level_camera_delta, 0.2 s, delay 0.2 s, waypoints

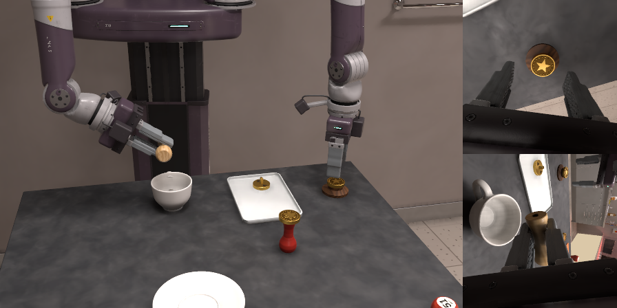R -138 467 972, 84 54 8, 53 -84 11, 21. L 236 535 1033, 0 100 1, 34 -1 94, 68. Camera 610, 0 44 90, 100 0 0

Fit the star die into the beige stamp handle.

R500500500500500500479 L505540504
